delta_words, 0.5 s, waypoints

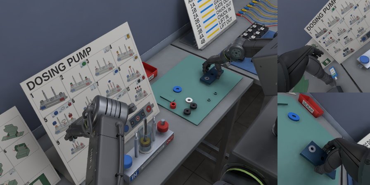R 320 903 1152, 0 100 0, -76 0 65, 54, tips 12 4 104, 18 71 105, 3 71 105, -11 71 102, -23 73 92. L -138 632 525, 0 100 0, 76 0 -65, 81, tips 13 10 103, 18 -89 104, 3 -90 105, -11 -90 102, -24 -88 86. Base. Camera 934, -1 66 75, 100 2 0

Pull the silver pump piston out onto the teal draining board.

R left 42 up 56 near 61 tipaway 0 open 11t500495500i500507500m500507500r500507500l500506498 L right 0 tipaway 0 B500500500
